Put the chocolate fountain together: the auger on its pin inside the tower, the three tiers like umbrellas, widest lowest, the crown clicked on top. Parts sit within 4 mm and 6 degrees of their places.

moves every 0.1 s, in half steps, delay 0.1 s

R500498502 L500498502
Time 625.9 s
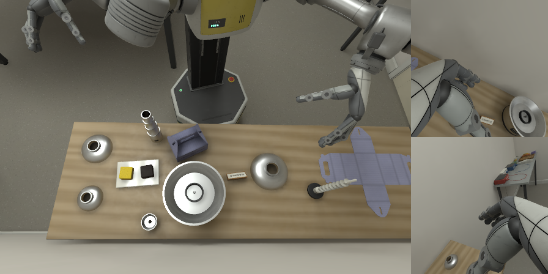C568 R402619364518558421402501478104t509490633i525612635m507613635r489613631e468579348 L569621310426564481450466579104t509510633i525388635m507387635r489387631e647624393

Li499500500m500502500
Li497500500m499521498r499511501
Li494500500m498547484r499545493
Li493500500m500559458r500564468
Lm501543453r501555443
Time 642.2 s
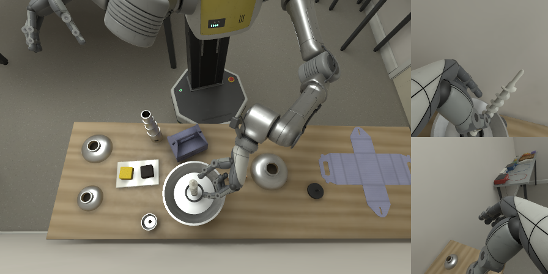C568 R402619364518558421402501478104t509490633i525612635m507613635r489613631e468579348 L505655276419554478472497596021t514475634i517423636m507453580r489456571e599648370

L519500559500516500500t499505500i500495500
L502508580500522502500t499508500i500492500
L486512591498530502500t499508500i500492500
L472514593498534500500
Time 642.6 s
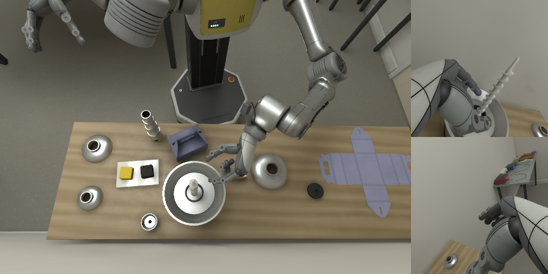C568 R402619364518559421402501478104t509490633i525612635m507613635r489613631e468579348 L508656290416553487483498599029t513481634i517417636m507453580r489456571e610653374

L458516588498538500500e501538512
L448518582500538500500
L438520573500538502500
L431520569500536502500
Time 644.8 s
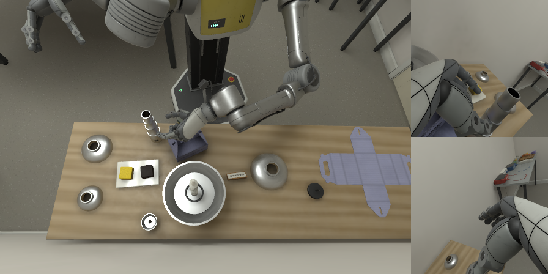C568 R402619364518559421402501478104t509490633i525612635m507613635r489613631e468579348 L468670328420553527532500595035t513485634i517414636m507453580r489456571e592668375

L457512518
L467508514
L479504511
L488502507
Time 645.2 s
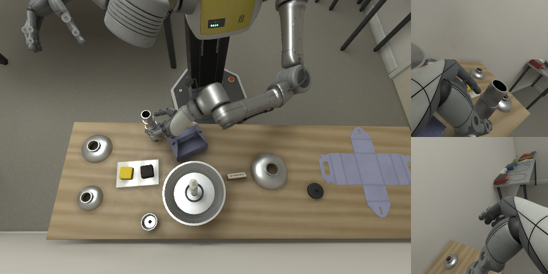C568 R402619364518558421402501478104t509490633i525612635m507613635r489613631e468579348 L459673331420554527532500595035t513485634i517414636m507453580r489456571e585668374

hold
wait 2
Lt501495500i500504500
Lt501494500i500505500
Li500505500
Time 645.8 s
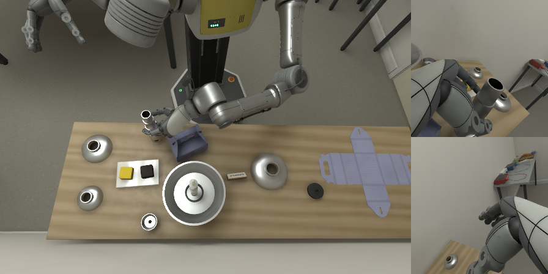C568 R402619364518559421402501478104t509490633i525612635m507613635r489613631e468579348 L457674332420554527532500595034t513484634i517414636m507453580r489456571e584668374

Lt501497500i500506500
Lt500497500i499506499
Li499506499
L500498504t501497500i500506500
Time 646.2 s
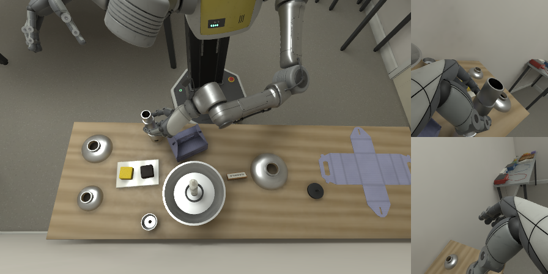C568 R402619364518559421402501478104t509490633i525612635m507613635r489613631e468579348 L457674332420554527532500595025t514478634i516422636m507453580r489456571e584668374

Lt500496500
Li500499500
Lt500493499i501506498m500500499
Lt501486497i502515496m500500496r500500497
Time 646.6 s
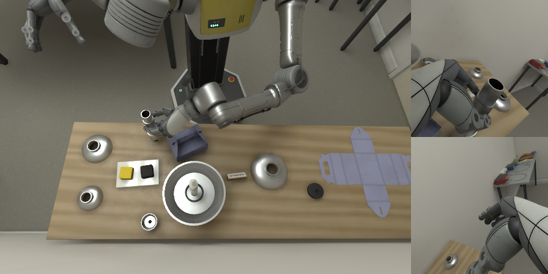C568 R402619364518559421402501478104t509490633i525612635m507613635r489613631e468579348 L457674332420554527532500595021t514476634i516425636m507453580r489456571e584668374

Lt501480495i503523494
Lt502480495i503521494m500500496r500500497
Lt502479494i503521494m500500497r500500497
Lt502478494m500500497r500500497
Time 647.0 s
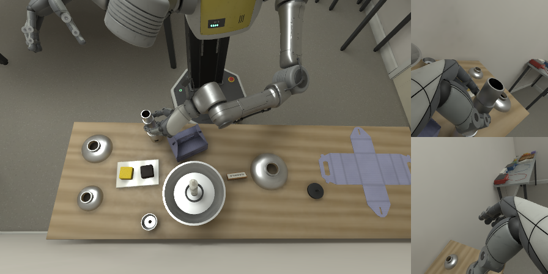C568 R402619364518559421402501478104t509490633i525612635m507613635r489613631e468579348 L457674332420554527532500595019t514475634i517427635m507453576r489456568e584668374

Lt502479494m500500497r500500497
Lt502479495m500500497r500499497
L502490502t502479495m500500497r500499497
L502480502t502479495m500500497r500499497
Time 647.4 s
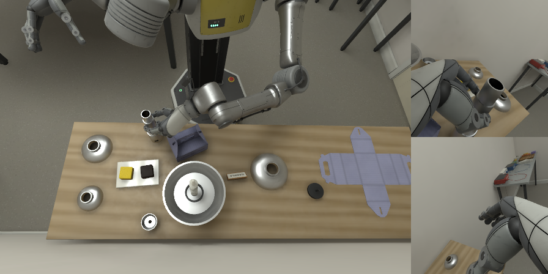C568 R402619364518559421402501478104t509490633i525612635m507613635r489613631e468579348 L457674332420554527532500595018t515474634i517427635m507453573r489456564e584668374

L504460500t502479494m500500497
L508436494500498500500t502479494m500499497r500499498
L517416483500494500500t502479494
L526406469500492500500t502479494r500499499
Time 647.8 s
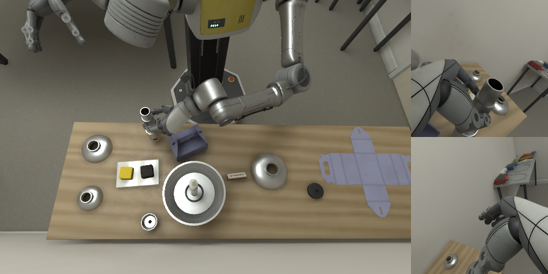C568 R402619364518559421402501478104t509490633i525612635m507613635r489613631e468579348 L457666331420554526531500595018t514474634i517427635m507452569r489455561e584663372

L532404459500492500500t502479494e505446484
L538406452500490500500t502479495
L542408450500488502500t502479495
L544406452498488502500t502479495
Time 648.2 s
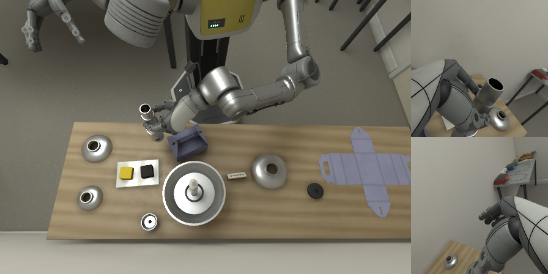C568 R402619364518558421402501478104t509490633i525612635m507613635r489613631e468579348 L464647322419554521525499597019t514474634i517427635m507452568r489454560e586651369

L544408454498488500500t502479494
L544406458500486500500t502479494
L544406458500486500500t502479494
L544408456498486500500t502479494
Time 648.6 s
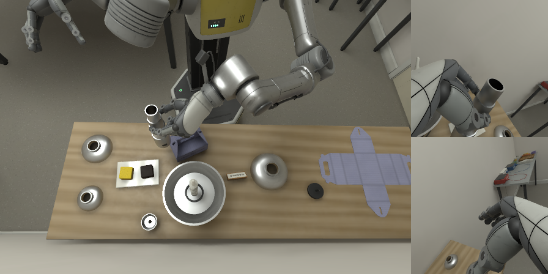C568 R402619364518558421402501478104t509490633i525612635m507613635r489613631e468579348 L473628311417554514516500599019t514474634i517427635m507452568r489454560e589638367

L544410450498486500500t502479494
L543412446500488500500t502479494
L543416444500488502500t502479494e478448499
L543420440498488502500t502479495
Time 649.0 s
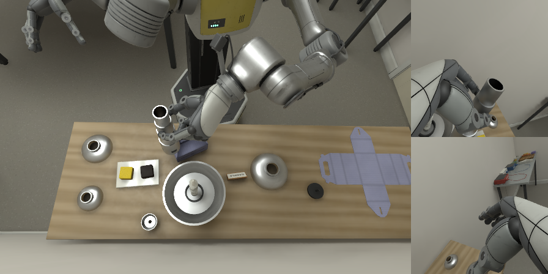C568 R402619364518558421402501478104t509490633i525612635m507613635r489613631e468579348 L482609300416554506507500600019t514474634i517427635m507452568r489454560e589624366

L541430440498490500500t502479495
L539438442500492500500t503479494
L535452446t503479494
L532464449498496500500t503479494
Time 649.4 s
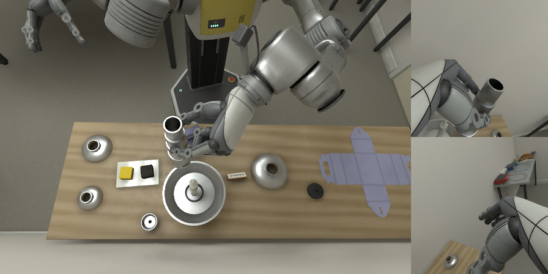C568 R402619364518559421402501478104t509490633i525612635m507613635r489613631e468579348 L490595286416554501501499600019t514474634i517427635m507452568r489454560e583612367

L528480457t503479494
L522496467
L517506477
L511508488
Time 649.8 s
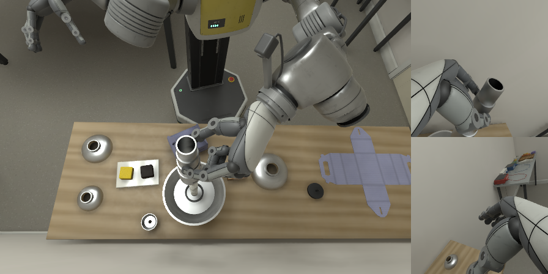C568 R402619364518558421402501478104t509490633i525612635m507613635r489613631e468579348 L496590276416554500499500600019t515474634i517427635m507452568r489454560e576605369

L508506496
hold
hold
L502496506
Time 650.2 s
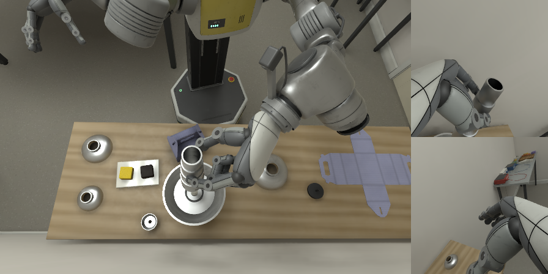C568 R402619364518559421402501478104t509490633i525612635m507613635r489613631e468579348 L497592274416554499499500600019t515474634i517427635m507452568r489454560e575605369

hold
hold
hold
hold
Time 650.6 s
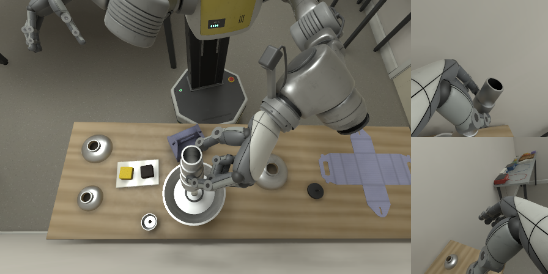C568 R402619364518559421402501478104t509490633i525612635m507613635r489613631e468579348 L497592274416554499499500600019t515474634i517427635m507452568r489454560e575605369

L504498508
hold
hold
hold
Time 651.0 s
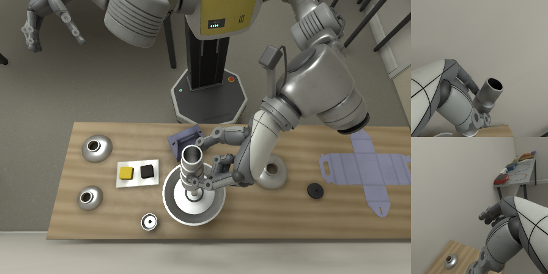C568 R402619364518559421402501478104t509490633i525612635m507613635r489613631e468579348 L497592274416554499499500600019t515474634i517427635m507452568r489454560e575606368

L500506506
L500516506
L502530504502500498500
L502538504502500496500
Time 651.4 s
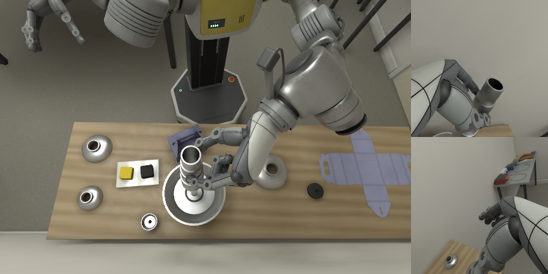C568 R402619364518558421402501478104t509490633i525612635m507613635r489613631e468579348 L497594274416554499499500600019t515474634i517427635m507452568r489454560e576607368

L502540504
L502538504
L504538506
L502542506
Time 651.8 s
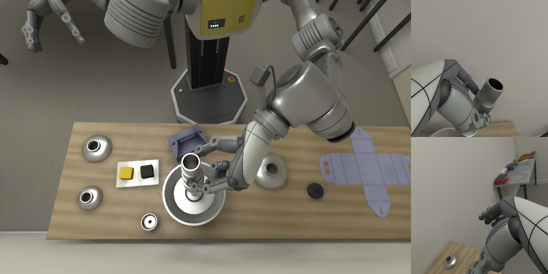C568 R402619364518559421402501478104t509490633i525612635m507613635r489613631e468579348 L497602274417555499499499600019t515474634i517427635m507452568r489454560e579613367

L502550504
L504558504
L504560504
L504560504
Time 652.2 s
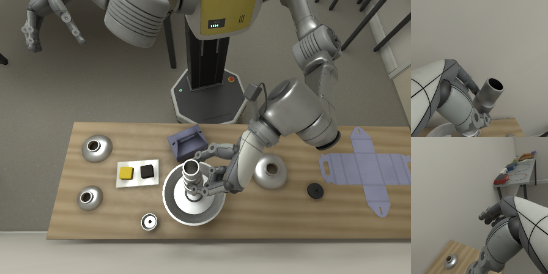C568 R402619364518559421402501478104t509490633i525612635m507613635r489613631e468579348 L497614274417556499499499600019t515474634i517427635m507452568r489454560e583622366

L502560504
L502560504e502550502
L502560506
L502560504
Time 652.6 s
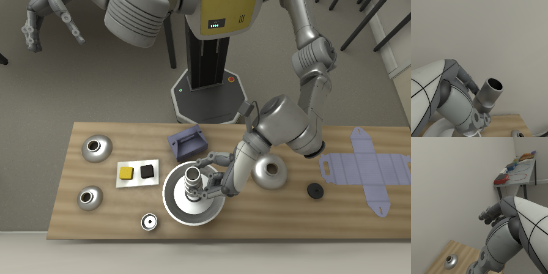C568 R402619364518559421402501478104t509490633i525612635m507613635r489613631e468578348 L497627274417555499499499600019t515474634i517427635m507452568r489454560e586632366

L502556504
L502550504
L502540504
L502532504
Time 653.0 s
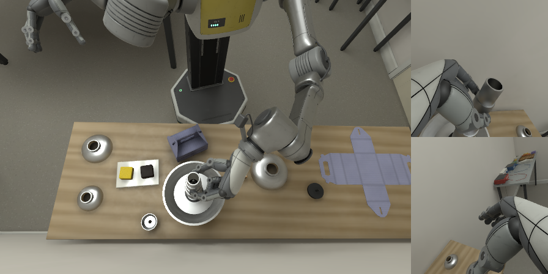C568 R402619364518559421402501478104t509490633i525612635m507613635r489613631e468578348 L497640274417555499499499600019t515474634i517427635m507452568r489454560e587640367

L502520504
L502510504
L502502504
hold
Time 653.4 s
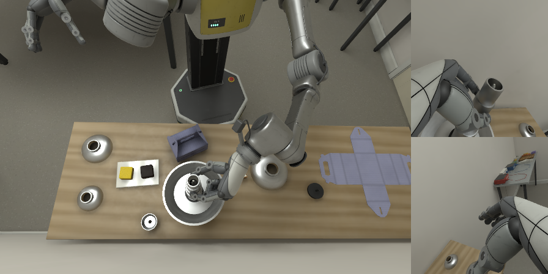C568 R402619364518559421402501478104t509490633i525612635m507613635r489613631e468578348 L497646274417555500499499600019t515474634i517427635m507452568r489454560e587644367

hold
hold
hold
hold
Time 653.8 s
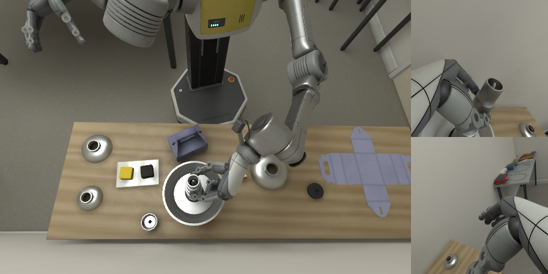C568 R402619364518559421402501478104t509490633i525612635m507613635r489613631e468578348 L497646274417555500499499600019t515474634i517427635m507452568r489454560e587644367

L502494502
hold
hold
hold
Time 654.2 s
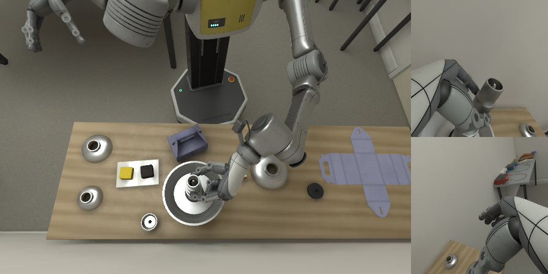C568 R402619364518559421402501478104t509490633i525612635m507613635r489613631e468578348 L497645274417555500499499600019t515474634i517427635m507452568r489454560e587644367

L502500504500498500500
L502504504
L502506504
L502506504
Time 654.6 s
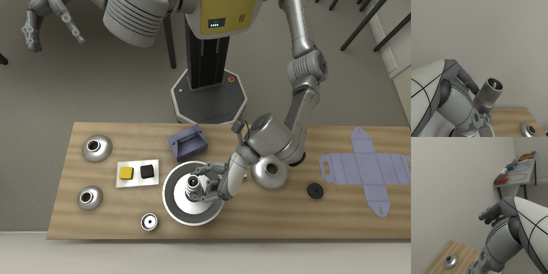C568 R402619364518559421402501478104t509490633i525612635m507613635r489613631e468578348 L497646274417556499498499600019t515474634i517427635m507452568r489454560e587644367

L502506504
L502506504
L502508504
L502508504
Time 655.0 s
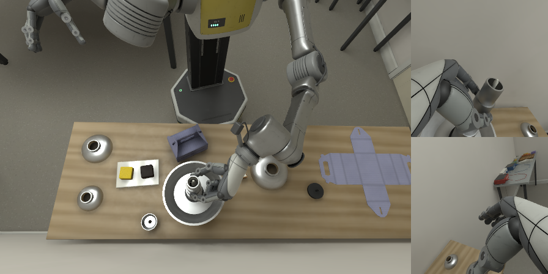C568 R402619364518559421402501478104t509490633i525612635m507613635r489613631e468578348 L497648274417555499498499600019t515474634i517427635m507452568r489454560e587645368

L504508504
L504506504
L502504502t505479494i502520494
hold
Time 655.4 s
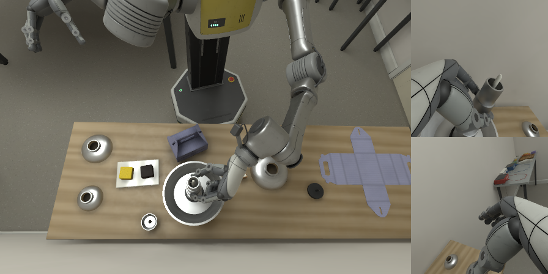C568 R402619364518559421402501478104t509490633i525612635m507613635r489613631e468578348 L497651274417555499498499600019t515474634i517427635m507452568r489454560e588647368

L502498504
hold
hold
Lt503489498i502510498
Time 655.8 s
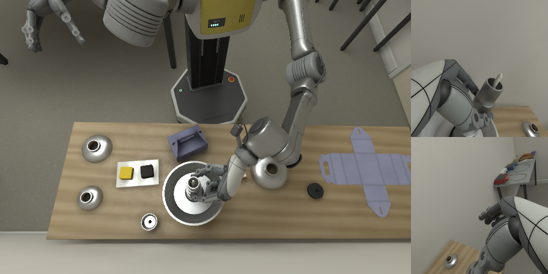C568 R402619364518558421402501478104t509490633i525612635m507613635r489613631e468578348 L497651274417555499498499600019t515474634i516427635m507452568r489454560e587647368

Lt500499500i500501500
Lt500501500i500499500
hold
Lt500500499i500499500
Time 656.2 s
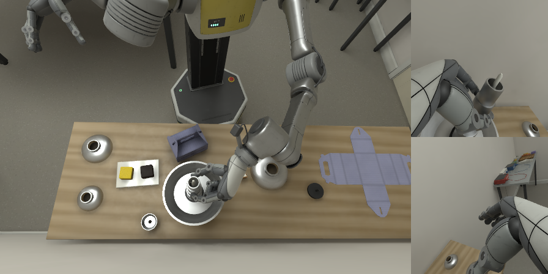C568 R402619364518558421402501478104t509490633i525612635m507613635r489613631e468578348 L497651274417555499498499600022t514476634i516425635m507452568r489454560e587647368

Lt500501500i500499500
Lt499504500i500495500m500500501r500500501
Lt499508500i500491500m500501506r500502505
Lt499506500r500501506
Lt499503500m500500506r500501506
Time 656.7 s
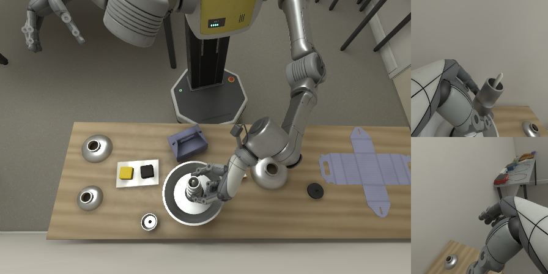C568 R402619364518559421402501478104t509490633i525612635m507613635r489613631e468578348 L497651274417555499498499600028t514480634i516420635m507452569r489454562e587647368

Lm499500506r500501506
Lt500499500m499500506
Lr500501503
hold
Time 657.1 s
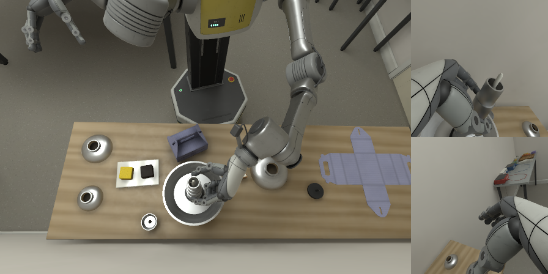C568 R402619364518559421402501478104t509490633i525612635m507613635r489613631e468578348 L497651274417555499498499600033t513483634i516416635m507453578r489456570e587647368

Lr500500501
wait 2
L512496505
L522494503
L538490504
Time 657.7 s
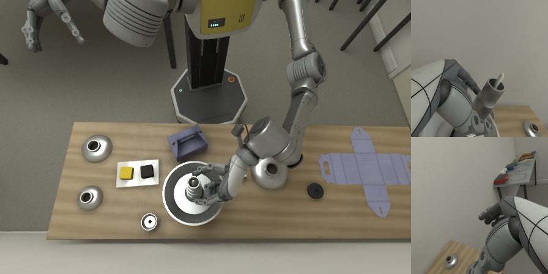C568 R402619364518558421402501478104t509490633i525612635m507613635r489613631e468578348 L498651274417556499498499600032t513483634i516416635m506453580r489456571e588647368

L548488506m500500501
L560494511502496500500
L569500517502492500500t499502500i500498500
L581512526502488500500t499506500i500494500e573530522
